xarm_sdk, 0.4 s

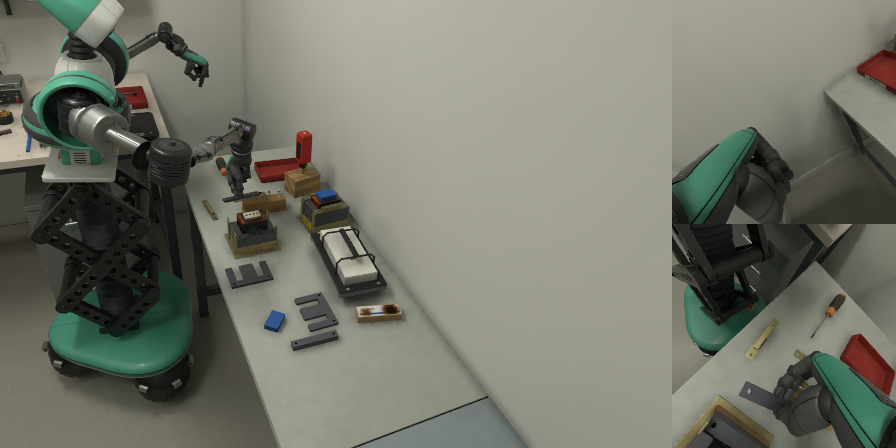R 424 -167 106, 10 -44 -89, -20 87 -46, 6, tips 13 35 123, 23 55 124, 6 58 124, -11 43 56, -22 42 51. L 350 435 225, 0 1 -100, -98 -20 0, 0, tips 21 -44 81, 17 -48 125, 6 -44 75, -10 -40 66, -22 -39 59. Base. Camera 287 -1529 1005, 26 76 -59, 96 -27 8
right.set_servo_cartesian([424.5, -167.4, 106.0, -152.9, -0.1, -166.8])
right.set_gripper_position(52)
right.move_thumb(13.3, 35.4, 123.4)
right.move_index(22.7, 55.0, 124.1)
right.move_middle(6.2, 57.6, 124.3)
right.move_ring(-10.6, 42.6, 55.9)
right.move_little(-22.2, 42.1, 51.0)
left.set_servo_cartesian([349.6, 435.3, 224.7, -179.9, 0.3, -78.7])
left.set_gripper_position(0)
left.move_thumb(21.2, -43.9, 80.6)
left.move_index(17.4, -48.4, 124.8)
left.move_middle(5.8, -43.5, 74.5)
left.move_ring(-10.2, -40.0, 66.1)
left.move_little(-22.3, -38.7, 59.4)
base.move(0.0, 0.0, 0.0)

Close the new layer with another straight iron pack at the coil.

right.set_servo_cartesian([432.9, -197.5, 93.1, -151.2, -0.2, -170.9])
right.set_gripper_position(0)
right.move_thumb(19.2, 64.0, 110.2)
right.move_index(20.7, 43.3, 118.9)
right.move_middle(5.3, 44.7, 118.1)
right.move_ring(-10.8, 42.8, 55.6)
right.move_little(-21.8, 42.2, 51.2)
left.set_servo_cartesian([349.6, 435.4, 224.9, -179.9, 0.3, -78.7])
left.move_thumb(21.2, -43.9, 80.8)
left.move_index(17.0, -49.1, 124.9)
left.move_middle(5.8, -43.5, 74.4)
left.move_ring(-10.2, -40.0, 66.0)
left.move_little(-22.2, -38.8, 59.3)
base.move(0.1, 0.2, 0.0)
